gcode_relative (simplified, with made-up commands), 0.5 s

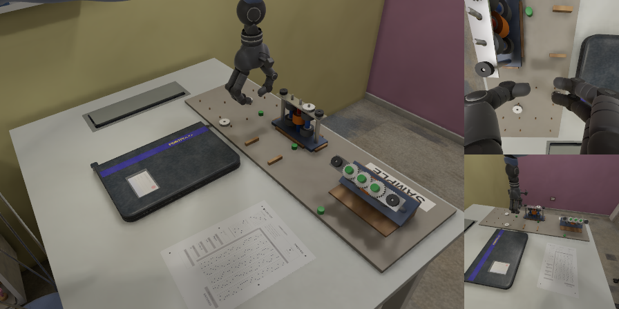R 676 -604 133, -2 0 -100, -75 66 2, 37, tips 0 -31 159, 15 29 160, -15 29 160. Base. Camera -230 -836 705, 72 25 -65, 27 -96 -7

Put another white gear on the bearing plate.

G91 G1 X10.1 Y83.7 Z-68.3 A0.0 B-0.3 C0.5 S37.4
